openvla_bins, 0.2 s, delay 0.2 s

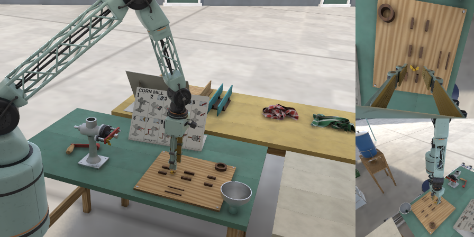R -11 201 1735, -5 90 43, -32 40 -86, 56. Base. Camera 1010, 5 -90 -43

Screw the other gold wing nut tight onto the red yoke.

127 139 134 128 128 128 81 128 128 128
